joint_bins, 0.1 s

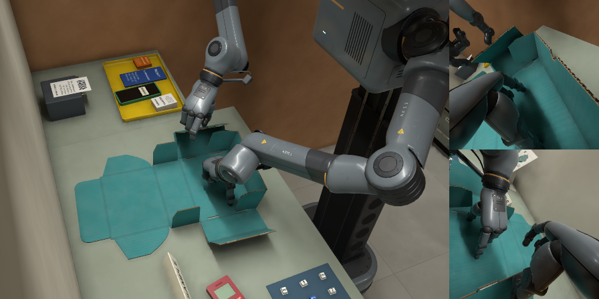R joints 48 70 -86 128 9 -41 67, 476 -89 123, 15 1 -99, 79 60 12, 36, tips 17 11 113, 27 82 114, 6 44 75, -13 40 67. L joints 49 50 -81 105 79 -34 -30, 457 31 15, 0 -2 -100, -5 100 -2, 69, tips 17 13 121, 29 -101 125, 6 -44 75, -13 -40 67. Torso joints 779. Base. Camera 837 774 979, -33 -63 -70, -91 42 5

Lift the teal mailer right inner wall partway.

129 138 129 133 132 132 126 93 128 128 128 128 128 128 128 128 128 128 128 128 128 128 128 128 128 128 128 144 128 128 128 128 128 128 128 128 128 128 128 128 128 128 128 128
